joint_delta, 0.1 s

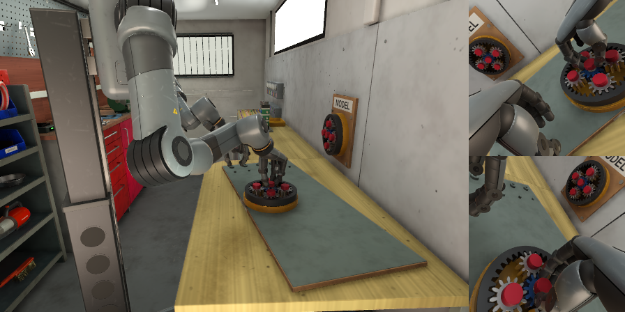R joints -9 35 -41 121 1 -57 32, 421 -121 932, 0 0 -100, 94 35 0, 18, tips 17 29 123, 25 65 125, 6 63 125, -14 42 56. L joints 32 50 -89 128 -7 -73 88, 364 32 961, 0 0 -100, -97 26 0, 28, tips 17 -25 124, 25 -69 125, 6 -69 125, -13 -41 66. Torso joints 842. Base. Camera -20 -846 1278, 38 88 -29, 92 -40 -2

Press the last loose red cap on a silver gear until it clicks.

R500498499491498507500485t502517495i499490497m500493497r500500500 L500500500500500500500501t500500500i500500500m500500500r500500500
